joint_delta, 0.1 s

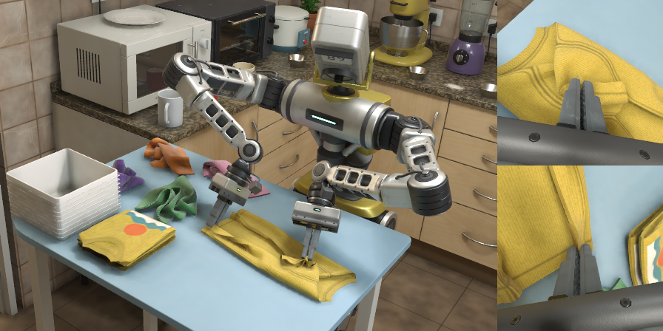R joints 112 26 -126 128 -128 72 29, 434 -108 22, 61 -7 -79, 79 -9 61, 3. L joints 92 36 -111 138 -144 104 124, 407 165 39, 71 27 -65, 36 -93 0, 3. Torso joints 394. Base. Camera 1507 774 906, -72 -52 -46, -61 79 6

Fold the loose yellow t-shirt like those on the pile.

R499500500500499500501499 L506500494498502495502497 B500500500
